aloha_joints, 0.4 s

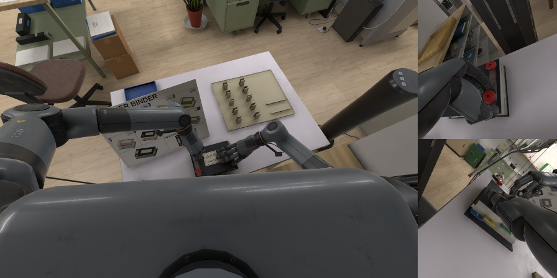R joints -1 34 -30 68 -88 69 58, 324 -156 726, -2 24 -97, -25 94 24, 28, tips 58 103 74, 33 143 96, 6 153 101, -22 145 97. L joints 48 41 -88 100 95 -58 -87, 331 53 785, -1 1 -100, 81 59 0, 31, tips 17 -23 123, 26 -70 125, 6 -70 125, -13 -40 67. Torso joints 771. Base. Head -4 68. Camera 106 -3 1501, 38 -3 -93, -7 -100 0
[0.843, 0.716, -1.529, 1.741, 1.654, -1.009, -1.515, 0.32, 0.017, -0.023, 0.123, 0.026, -0.070, 0.125, 0.006, -0.070, 0.125, -0.013, -0.040, 0.067, -0.025, 0.598, -0.520, 1.191, -1.528, 1.201, 1.008, 0.29, 0.058, 0.103, 0.074, 0.033, 0.143, 0.096, 0.006, 0.153, 0.101, -0.022, 0.145, 0.097, 0.771, 0.000, 0.000, 0.000, -0.066, 1.185]

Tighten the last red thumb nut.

[0.642, 0.917, -1.500, 1.959, 1.211, -0.581, -0.724, 0.20, 0.017, -0.029, 0.123, 0.025, -0.066, 0.124, 0.006, -0.065, 0.124, -0.013, -0.040, 0.067, -0.018, 0.606, -0.542, 1.201, -1.585, 1.161, 1.054, 0.14, 0.058, 0.104, 0.074, 0.032, 0.141, 0.099, 0.004, 0.130, 0.120, -0.022, 0.145, 0.097, 0.771, 0.000, 0.000, 0.000, -0.067, 1.185]
